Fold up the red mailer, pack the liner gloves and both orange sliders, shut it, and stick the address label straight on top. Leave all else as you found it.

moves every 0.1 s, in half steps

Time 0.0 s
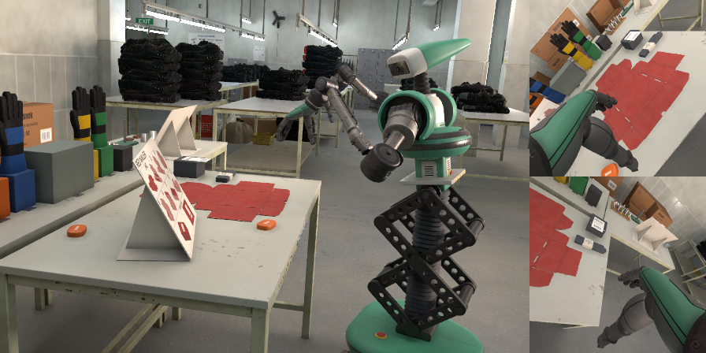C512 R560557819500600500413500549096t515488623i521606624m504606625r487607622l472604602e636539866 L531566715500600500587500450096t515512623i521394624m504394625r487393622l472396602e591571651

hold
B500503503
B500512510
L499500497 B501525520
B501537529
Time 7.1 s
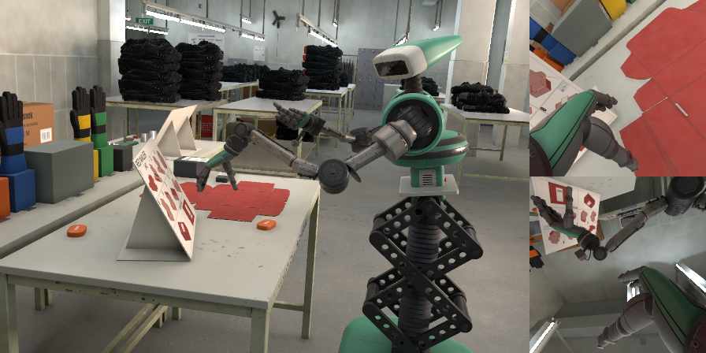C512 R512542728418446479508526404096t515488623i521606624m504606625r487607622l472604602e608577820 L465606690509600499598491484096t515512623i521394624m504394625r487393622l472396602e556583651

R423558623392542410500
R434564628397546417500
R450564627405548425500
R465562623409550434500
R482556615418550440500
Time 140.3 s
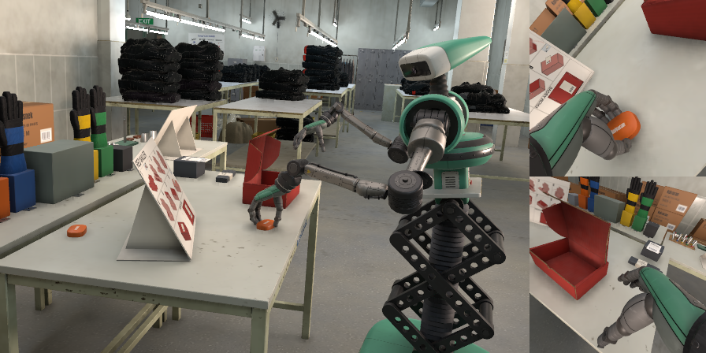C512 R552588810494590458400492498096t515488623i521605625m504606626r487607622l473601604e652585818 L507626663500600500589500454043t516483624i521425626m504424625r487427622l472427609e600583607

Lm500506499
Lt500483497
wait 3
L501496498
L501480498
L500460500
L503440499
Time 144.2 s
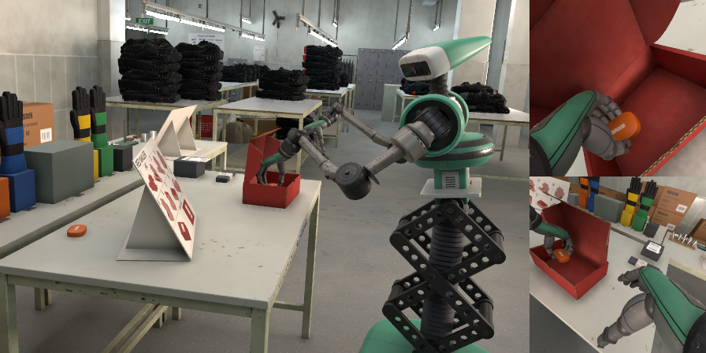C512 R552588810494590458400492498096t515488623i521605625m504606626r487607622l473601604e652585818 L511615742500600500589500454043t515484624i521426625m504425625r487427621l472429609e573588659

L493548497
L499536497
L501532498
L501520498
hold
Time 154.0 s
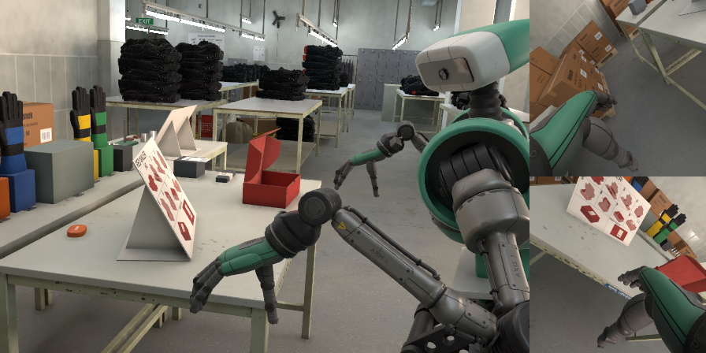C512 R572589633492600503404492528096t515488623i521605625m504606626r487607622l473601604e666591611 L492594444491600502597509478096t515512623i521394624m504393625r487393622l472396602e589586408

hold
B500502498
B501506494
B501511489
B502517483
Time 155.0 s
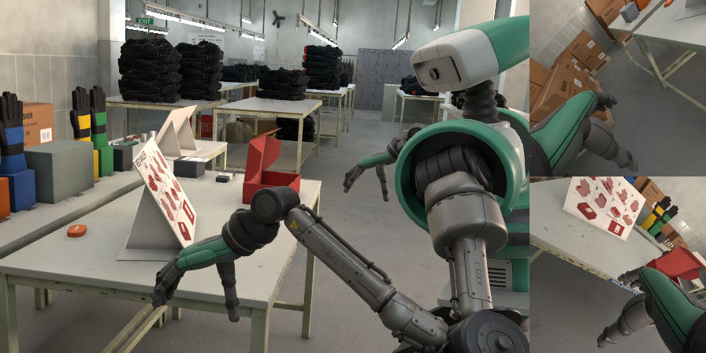C512 R578589623492600503409492540096t515488623i521605625m504606626r487607622l473601604e668591590 L475594446492600503594509466096t515512623i521394624m504393625r487393622l472396602e567586398

B506545453
B507549449
B507552446
B507555443
B508558439
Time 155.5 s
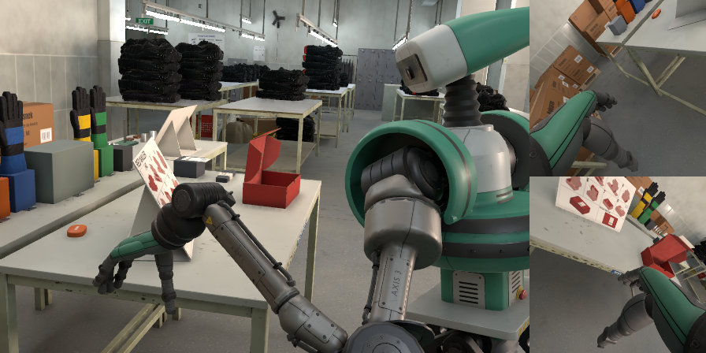C512 R585589608493600505418492556096t515488623i521605625m504606626r487607622l473601604e667591557 L450594453492600504586509449096t515512623i521394624m504393625r487393622l472396602e531586389

B509560436
B509562435
B509564433
B510566432
B510567431
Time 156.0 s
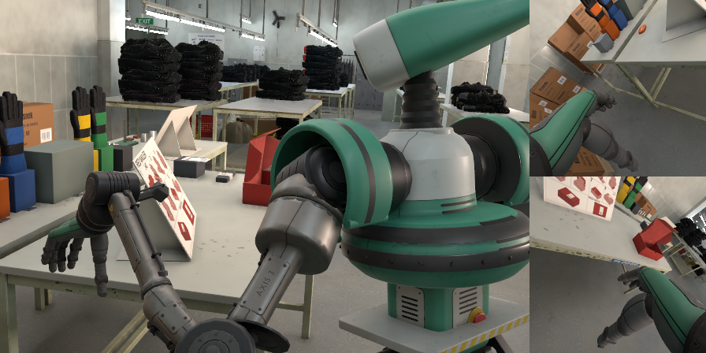C512 R590589586494600506434492575096t515488623i521605625m504606626r487607622l473601604e657592518 L421594470494600506571509430096t515512623i521394624m504393625r487393622l472396602e484586388

B510567430
B510566430
B510566431
B509565432
B509564433
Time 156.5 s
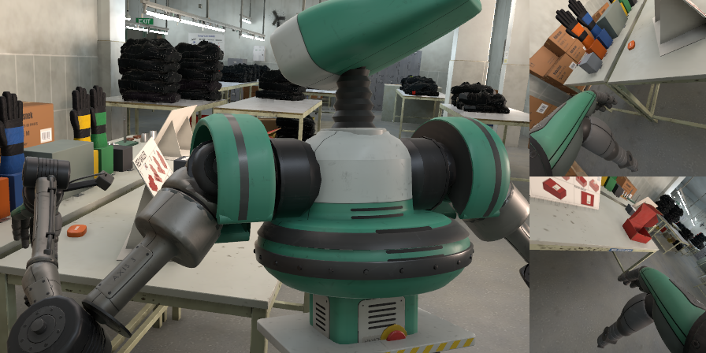C512 R589589564496600508456492589096t515488623i521605625m504606626r487607622l473601604e637592480 L396594494496600507550509414096t515512623i521394624m504393625r487393622l472396602e436586399

B509562435
B509560437
B508558439
B508555442
B507552446
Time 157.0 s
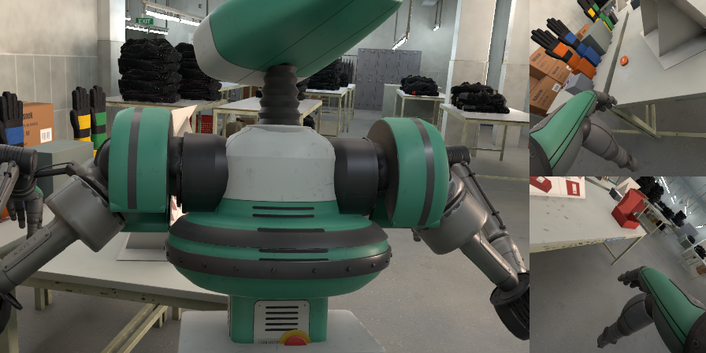C512 R584589546498600508475492597096t515488623i521605625m504606626r487607622l473601604e611592452 L381595519497600508531509405096t515512623i521394624m504393625r487393622l472396602e396586419

B506548450
B505544454
B505540458
B504536463
B504531468
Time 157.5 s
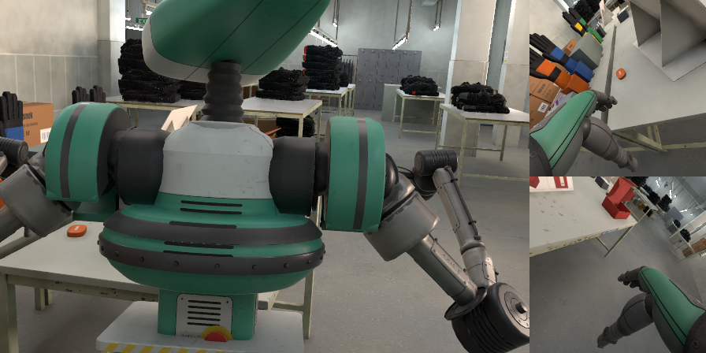C512 R577589532500600508493492599096t515488623i521605625m504606626r487607622l473601604e588591435 L372595541499600509514509401096t515512623i521394624m504393625r487393622l472396602e371586439

B503526473
B502522478
B501517483
B501511488
B501505494
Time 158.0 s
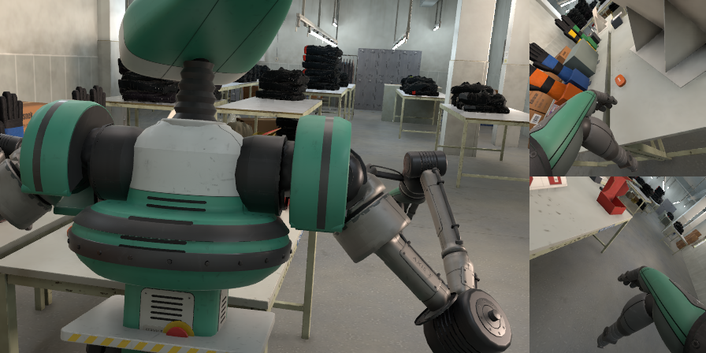C512 R572589525501600508501492600096t515488623i521605625m504606626r487607622l473601604e577591429 L369595552500600509505509400096t515512623i521394624m504393625r487393622l472396602e361586449

hold
hold
hold
hold
hold
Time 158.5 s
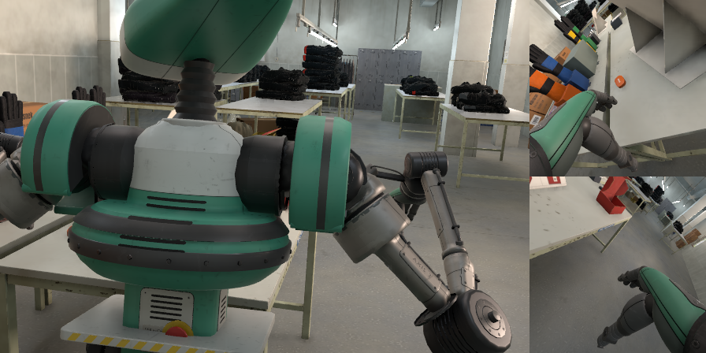C512 R573589525500600508502492600096t515488623i521605625m504606626r487607622l473601604e577591429 L370594553500600509505509400096t515512623i521394624m504393625r487393622l472396602e361586450

hold
hold
hold
hold
hold
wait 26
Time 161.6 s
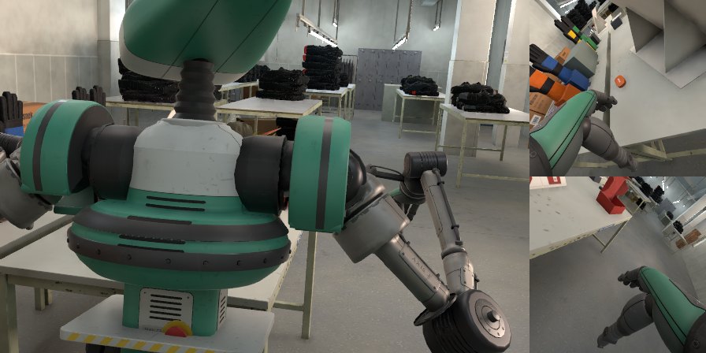C512 R573589525500600508502492600096t515488623i521605625m504606626r487607622l473601604e577591429 L370594553500600509505509400096t515512623i521394624m504393625r487393622l472396602e360586450

L499506546498498499500
L498512591496496498500
L496514613496496500500
L496514613497496501500
L497512607500494500500
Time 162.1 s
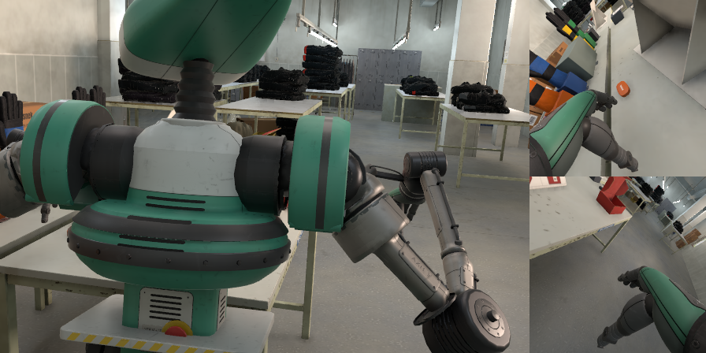C512 R573589525500600508502492600096t515488623i521605625m504606626r487607622l473601604e577591429 L369598577500600505508505400096t515512623i521394624m504393625r487393622l472396602e352576468

L500510601500494500500
L497508589498496499500
L493508574500496500500
L492508565500496500500
L496510571500496500500e543548570
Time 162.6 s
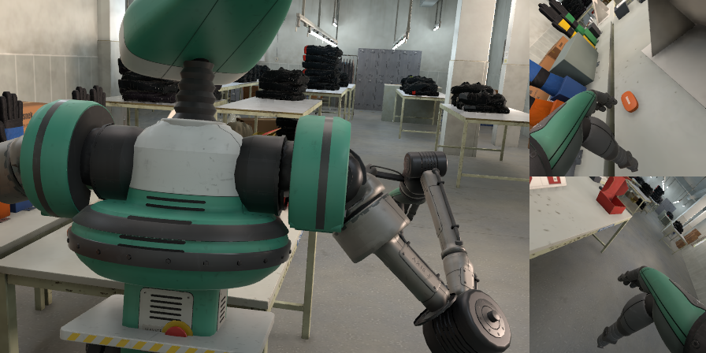C512 R573589525500600508502492600096t515488623i521605625m504606626r487607622l473601604e577591429 L367601597499600502512502401096t515512623i521394624m504393625r487393622l472396602e351564488

L498512590498496499500e565556589
L502516606498496499500
L501512613498496499500
L503512594497496501500
L503504550
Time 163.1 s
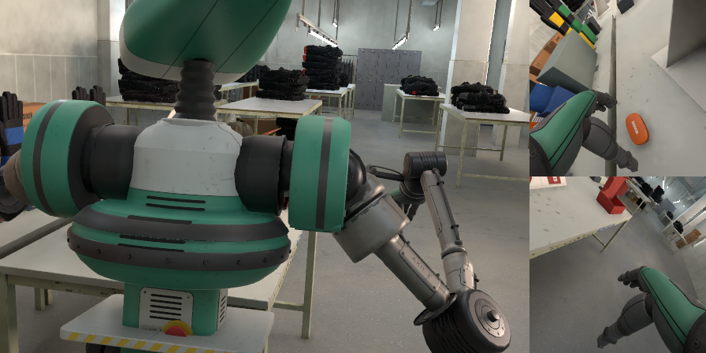C512 R573589525500600508502492600096t515488623i521605625m504606626r487607622l473601604e577591429 L367605623501600498515498401096t515512623i521394624m504393625r487393622l472396602e370570514

L502500514
hold
hold
hold
L499500502
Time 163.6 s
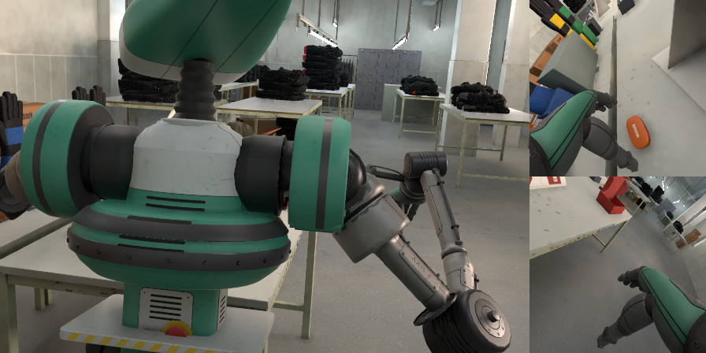C512 R573589525500600508502492600096t515488623i521605625m504606626r487607622l473601604e577591429 L368604623500600500516500401096t515512623i521394624m504393625r487393622l472396602e372570516

hold
hold
hold
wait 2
L498526504500504500500
L497552507500508500500
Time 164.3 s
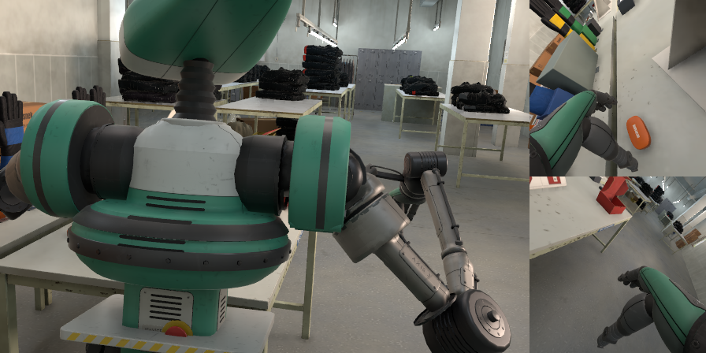C512 R573589525500600508502492600096t515488623i521605625m504606626r487607622l473601604e577591429 L367606623500600500515500401096t515512623i521394624m504393625r487393622l472396602e372570516

L498566508500510500500
L498562508502510501500
L497550505502506501500
L499538502
L500534500
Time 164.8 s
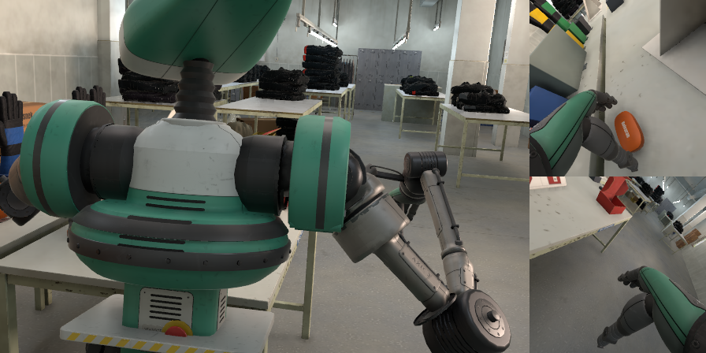C512 R573589525500600508502492600096t515488623i521605625m504606626r487607622l473601604e577591429 L367621625500600500508500400096t515512623i521394624m504393625r487393622l472396602e376573517

L500532500
L501520498
L500506500
L500500500
hold
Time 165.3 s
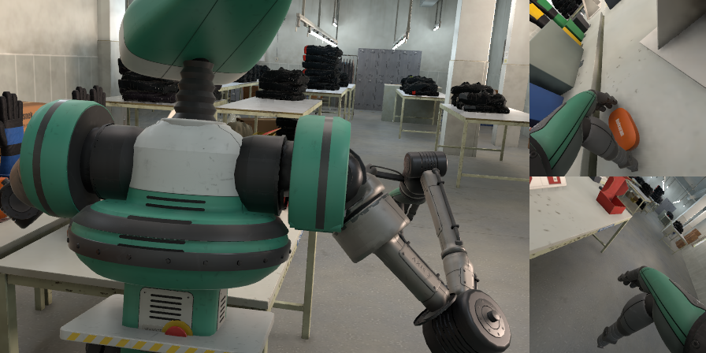C512 R573589525500600508502492600096t515488623i521605625m504606626r487607622l473601604e577591429 L367626625500600500508500400096t515512623i521394624m504393625r487393622l472396602e377575517

hold
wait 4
Lt500491502i500509502m500505500r500505500l500503502
Lt500486502i500515502m500511500r500510500l501507504
Lt500485501i500516501m500512500r500511500l501509505
Lt500489500i500511500m500511500r500511500l501509504
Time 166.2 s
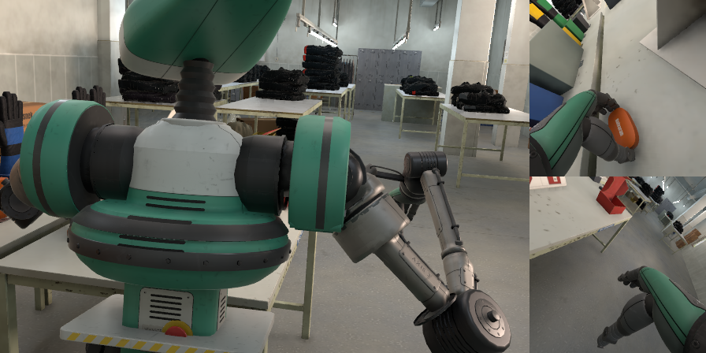C512 R573589525500600508502492600096t515488623i521605625m504606626r487607622l473601604e577591429 L367626625500600500508500400078t515499625i521409626m504404625r487403622l473403606e377575517

Li500499500m500512500r500511500l500510504
Lt500504500i500497500m500512500r500511500l500510502
Lt500496500i500503500m500499500r500505500l500502501
Lt500487500i500507500m500498499
Lt501476500i500511500m500497499
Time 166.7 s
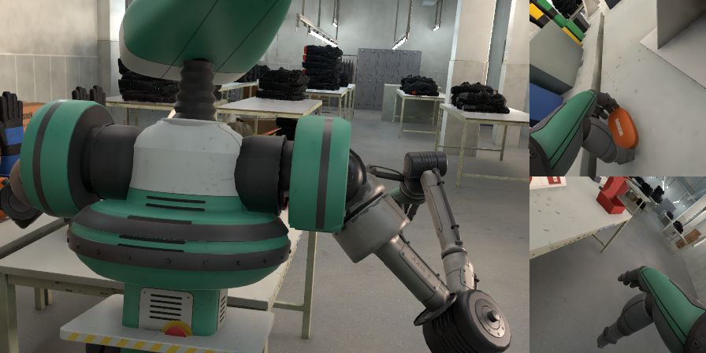C512 R573589525500600508502492600096t515488623i521605625m504606626r487607622l473601604e577591429 L367626625500600500508500400075t515498624i521408625m504408625r487414622l473413610e377575517

Lm500503500
Li500513500m500507500r500501500l499500500
hold
hold
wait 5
L500490500
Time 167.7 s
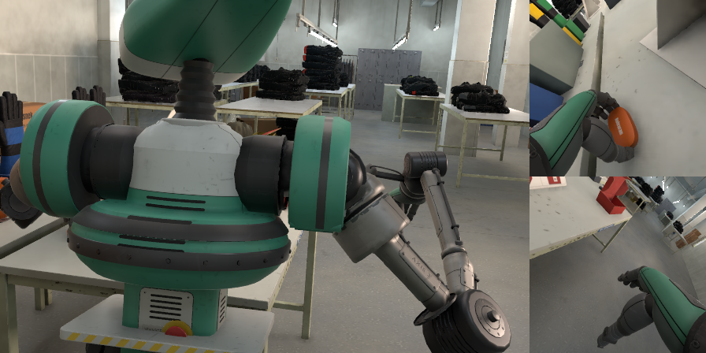C512 R573589525500600508502492600096t515488623i521605625m504606626r487607622l473601604e577591429 L367626625500600500508500400073t515496625i521408625m504408625r487414622l473414610e377575517

L500474500
L499452497
L501436494
L501426489
L501424487
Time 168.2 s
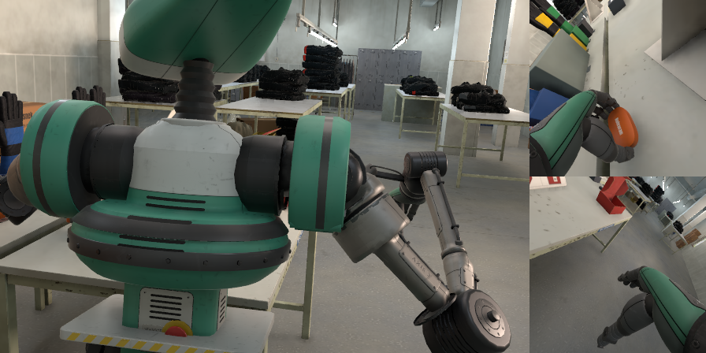C512 R573589525500600508502492600096t515488623i521605625m504606626r487607622l473601604e577591429 L367613624499600500508500400073t515496625i521408625m504408625r487414622l473414610e374572516

L501436489
L501464494
hold
hold
L500492456501502498500
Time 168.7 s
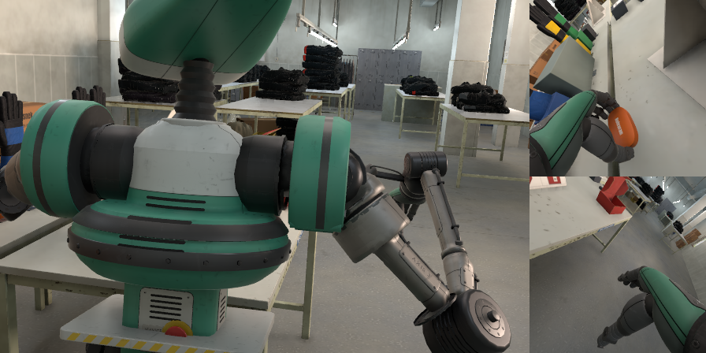C512 R573589525500600508502492600096t515488623i521605625m504606626r487607622l473601604e577591429 L367605622500600500508500400073t515496625i521408625m504408625r487414622l473414610e372570515

L502486410503502499500e424508408
L502482386504500500500
L505482388504500500500
L508486411e434440408
L509490434500502500500e452434432
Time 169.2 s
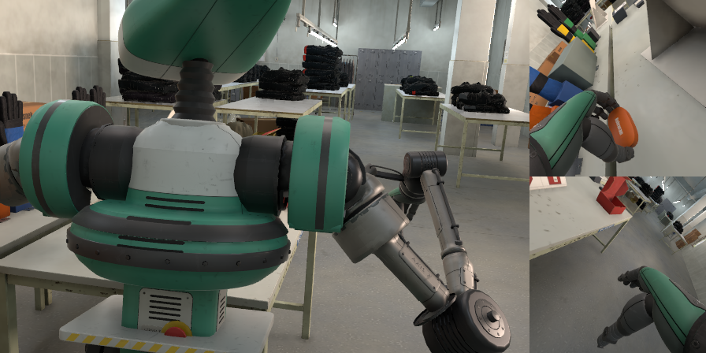C512 R573589525500600508502492600096t515488623i521605625m504606626r487607622l473601604e577591429 L368601597499600504508504400073t515496625i521408625m504408625r487415622l472414610e352565489

L509492442e471460447
L511494439501504498500i499513501m501506500e492518446
L509490418e510572430
L503486398503502499500
L501484388
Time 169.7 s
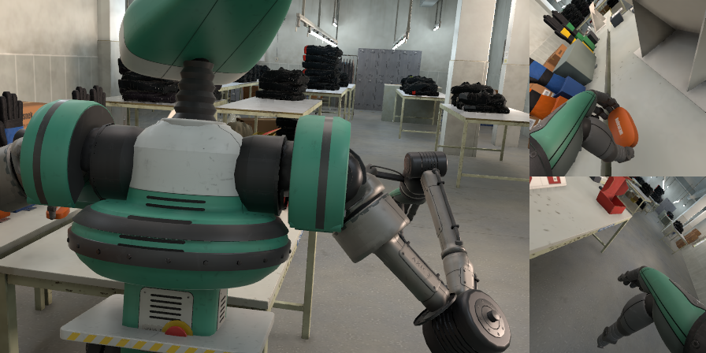C512 R573589525500600508502492600096t515488623i521605625m504606626r487607622l473601604e577591429 L370598578500600506505506400073t515496625i521408625m504408625r487415622l472414610e351572471

L504484387502500501500
L505484388502500501500
L505486399
L502492437
hold
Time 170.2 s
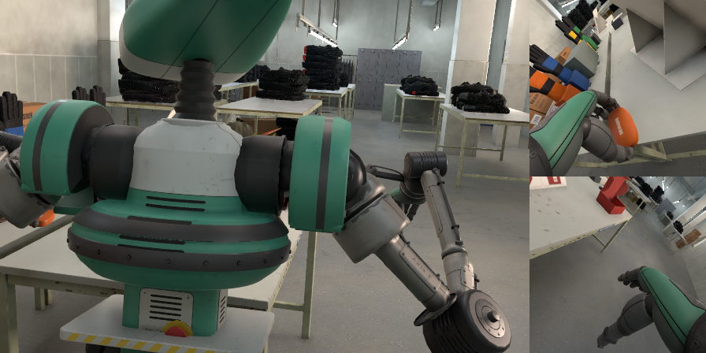C512 R573589525500600508502492600096t515488623i521605625m504606626r487607622l473601604e577591429 L371594553500600509506509401073t515496625i521408625m504408625r487415622l472414610e360586450

hold
hold
L500500500
hold
B500499501
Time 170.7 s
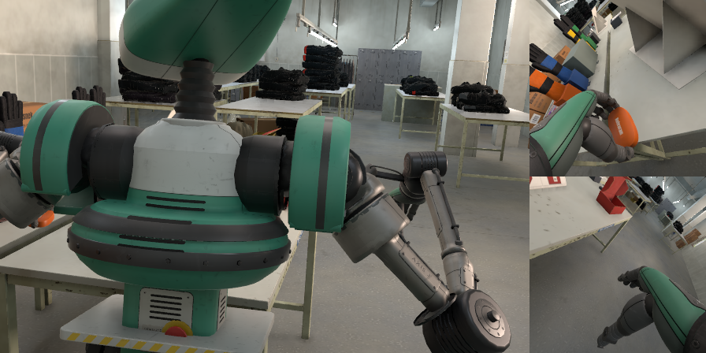C512 R573589525500600508502492600096t515488623i521605625m504606626r487607622l473601604e577591429 L371594552500600508505508400073t515496625i521408625m504408625r487415622l472414610e360585450

B500495505
B499491510
L503498499502500501500 B499486515
B499481520
B499476525
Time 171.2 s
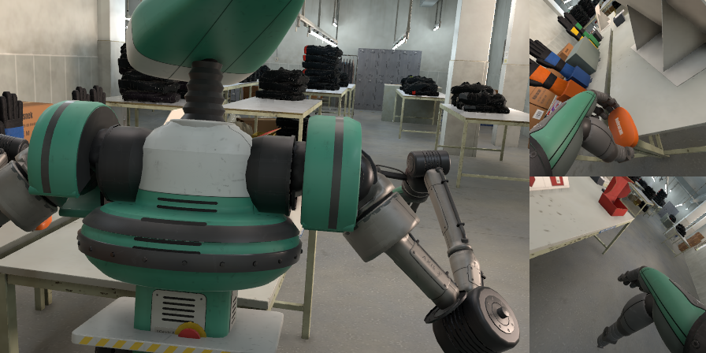C512 R575589528500600508497492600096t515488623i521605625m504606626r487607622l473601604e583591432 L372595547499600509510509401073t515496625i521408625m504408625r487415622l472414610e366586444

B498472529
B498468533
B498464538
B498460542
B499457546
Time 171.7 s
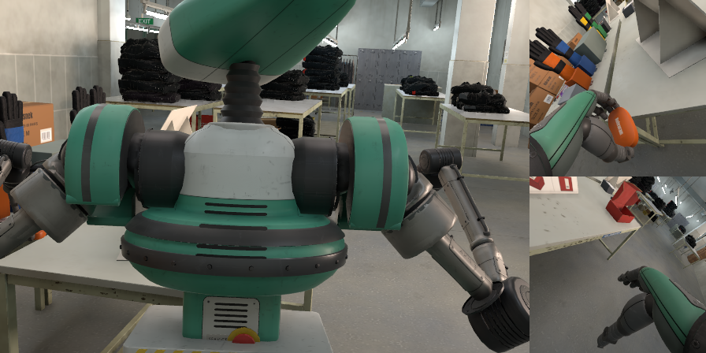C512 R580589537499600508486492599096t515488623i521605625m504606626r487607622l473601604e601591444 L376594532498600509521509403073t515496625i521408625m504408625r487415622l472414610e384586427

B499454549
B499450553
B498447556
B498445558
B498443560
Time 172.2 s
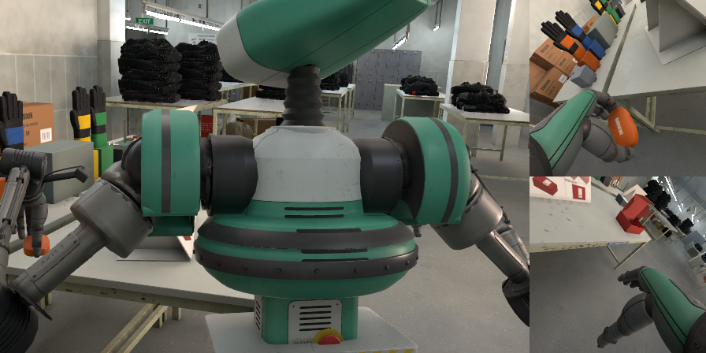C512 R586589555497600508465492593096t515488623i521605625m504606626r487607622l473601604e625591467 L388594506497600508541509409073t515496625i521408625m504408625r487415622l472414610e416586407

B499441562
B499440564
B499439565
B499438566
B499437566
